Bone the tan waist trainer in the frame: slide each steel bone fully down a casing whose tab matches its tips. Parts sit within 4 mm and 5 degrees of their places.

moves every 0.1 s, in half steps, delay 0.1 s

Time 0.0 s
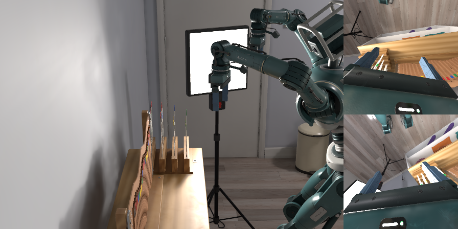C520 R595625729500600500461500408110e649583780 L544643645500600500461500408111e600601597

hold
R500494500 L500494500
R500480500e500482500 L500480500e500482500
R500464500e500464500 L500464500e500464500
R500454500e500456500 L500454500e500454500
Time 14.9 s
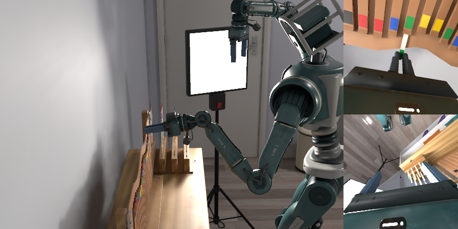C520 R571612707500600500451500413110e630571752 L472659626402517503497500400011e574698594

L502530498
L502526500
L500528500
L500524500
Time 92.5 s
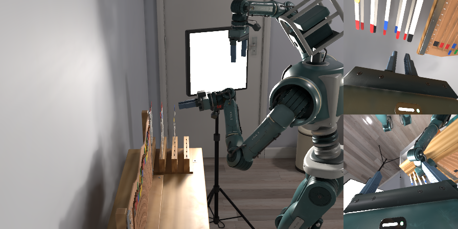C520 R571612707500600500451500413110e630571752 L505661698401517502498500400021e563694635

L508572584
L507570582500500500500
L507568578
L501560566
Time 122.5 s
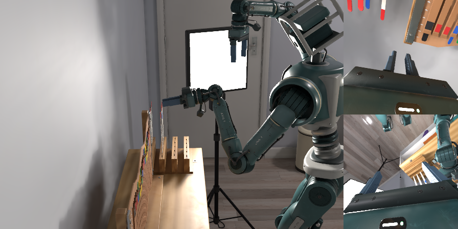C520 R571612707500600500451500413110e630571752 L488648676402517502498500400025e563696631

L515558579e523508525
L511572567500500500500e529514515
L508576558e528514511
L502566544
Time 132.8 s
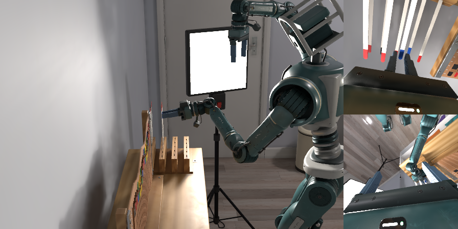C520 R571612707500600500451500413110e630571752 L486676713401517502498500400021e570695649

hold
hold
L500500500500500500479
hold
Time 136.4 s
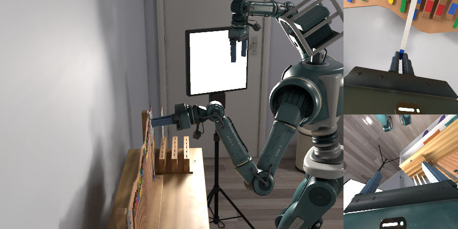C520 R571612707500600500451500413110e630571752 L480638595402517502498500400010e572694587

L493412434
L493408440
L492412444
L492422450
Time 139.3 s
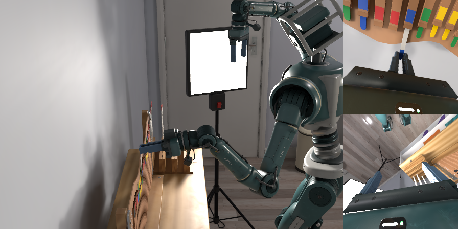C520 R571612707500600500451500413110e630571752 L471654571402518502498500400011e577696586

L500534500
L500526500
L500528500
L498530500
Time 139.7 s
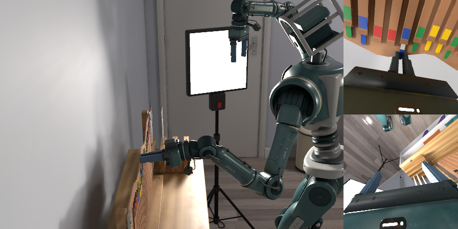C520 R571612707500600500451500413110e630571752 L471661571401517502498500400011e581699588

L498520500
hold
hold
L512500501500500500510
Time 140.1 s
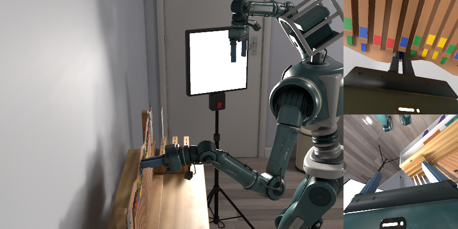C520 R571612707500600500451500413110e630571752 L471666571402518502498500400011e583700589

L528496501
L544486504
L550476510
L539462532
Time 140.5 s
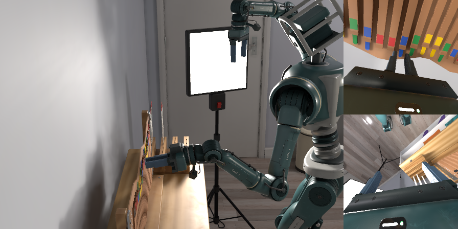C520 R571612707500600500451500413110e630571752 L477665572402518502498500400021e587701589

L524448553
L511436571
L505430580
L503430584
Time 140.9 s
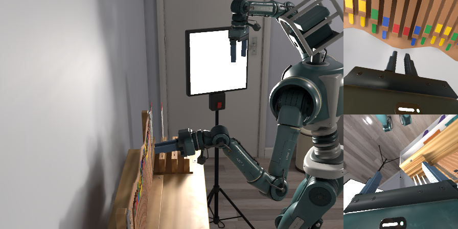C520 R571612707500600500451500413110e630571752 L483654582402518502498500400021e585701590

L503434584
L502436586e431472519
L502436588e427466523
L502442592e429462525
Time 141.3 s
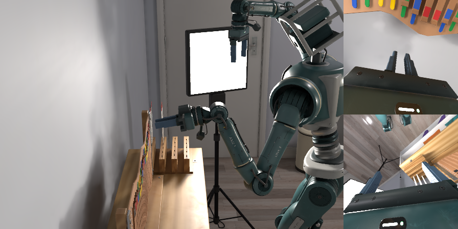C520 R571612707500600500451500413110e630571752 L483640600402518502498500400021e571697594

L502446594e433460531
L502452596
L502458600
L504468604
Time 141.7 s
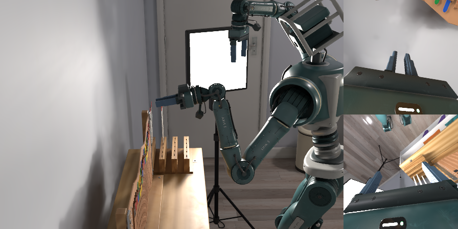C520 R571612707500600500451500413110e630571752 L484628621402517502498500400021e556688600

L506476604
L510488606
L511498609
L511510609
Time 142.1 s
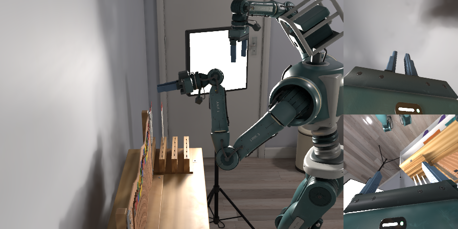C520 R571612707500600500451500413110e630571752 L485622643402517502498500400021e547682614

L512520605
L512532601
L512540599
L512548597
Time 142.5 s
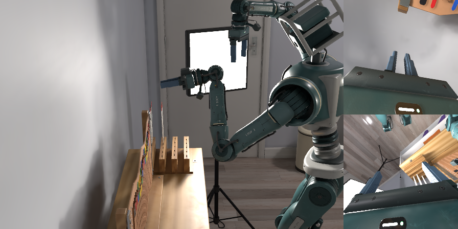C520 R571612707500600500451500413110e630571752 L487627666402517502498500400021e547682628

L512554595e522514539
L510558591500500500500e523514533
L508562586
L508566584
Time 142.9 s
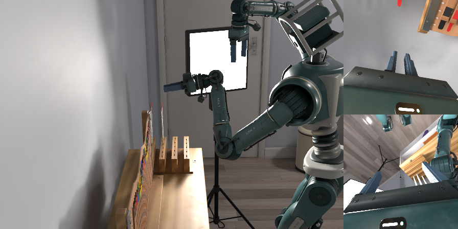C520 R571612707500600500451500413110e630571752 L490638687401517502498500400021e552685637

L511568583
L511570581
L509572578
L507572576e521502531
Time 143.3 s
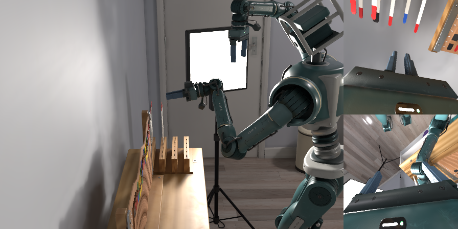C520 R571612707500600500451500413110e630571752 L492652705401517502498500400021e559688645

L505568570e517498531
L499558560
L490546548
L475526529
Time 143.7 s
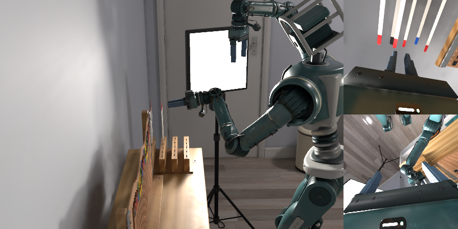C520 R571612707500600500451500413110e630571752 L493667720401517502498500400021e563688652

L461510512
L464502502
L476500501
L488500499
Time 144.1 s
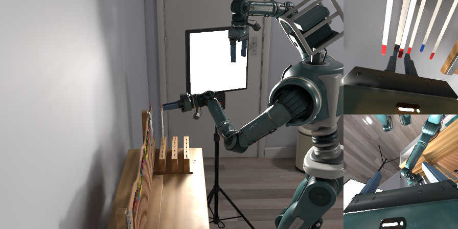C520 R571612707500600500451500413110e630571752 L486671724401517502498500400021e562685655

L496500500
hold
hold
L500500500500500500479
hold
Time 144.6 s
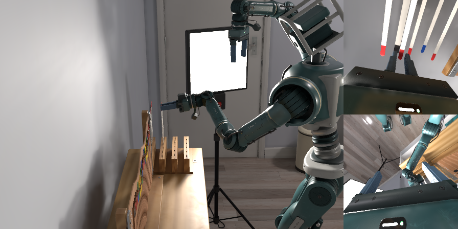C520 R571612707500600500451500413110e630571752 L485671724402517502498500400021e561684655

hold
hold
hold
hold
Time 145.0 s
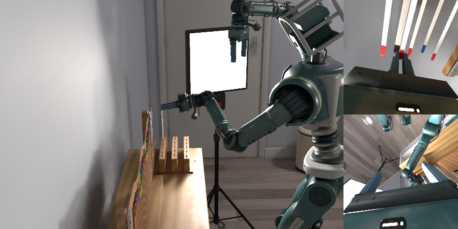C520 R571612707500600500451500413110e630571752 L485671724402517502498500400010e561684655

L500492500
L500476500
L500450500
L502420500
L502400500e477460521
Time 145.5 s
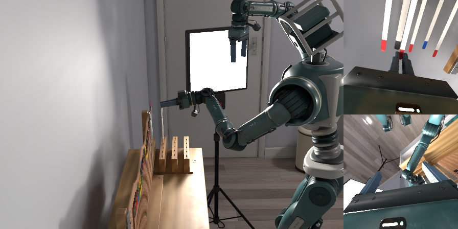C520 R571612707500600500451500413110e630571752 L485665724402517502498500400010e560683656

L500396498e475454521
L501408484e478464511
L501430466
L503456438
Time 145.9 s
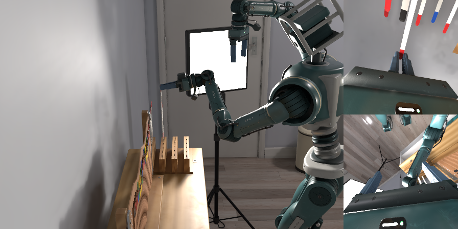C520 R571612707500600500451500413110e630571752 L485644723402517502498500400010e556674660

L504478410
L504492392
L505498388
L505502386e491534420
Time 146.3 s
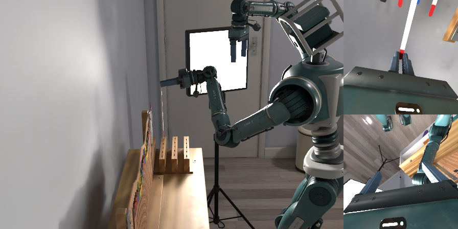C520 R571612707500600500451500413110e630571752 L486638705402517503497500400010e553679650

L501502386
L495498386
L489494385
L486478395
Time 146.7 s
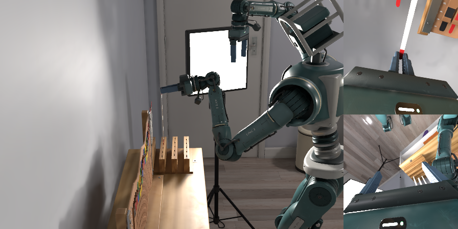C520 R571612707500600500451500413110e630571752 L486638680402517502498500400010e552686633

L484454405e478482445
L485430419500500500500
L489414431
L490406442
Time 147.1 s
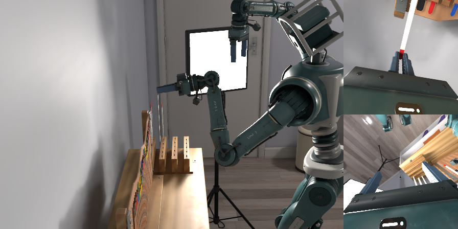C520 R571612707500600500451500413110e630571752 L483628660402517502498500400010e548683621

L490404444
L488412447
L484424451
L476446463500500500500
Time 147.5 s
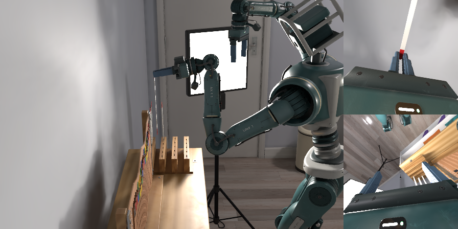C520 R571612707500600500451500413110e630571752 L481608647402517502498500400010e539669621

L465470475
L461488484
L468496491
L482500495
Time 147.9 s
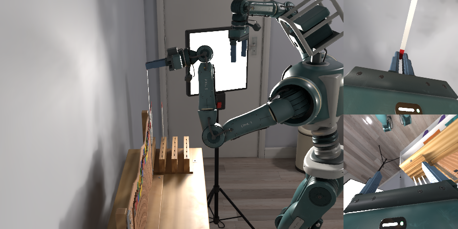C520 R571612707500600500451500413110e630571752 L474601641402518502498500400010e536662619

hold
hold
hold
L500508502500500500509
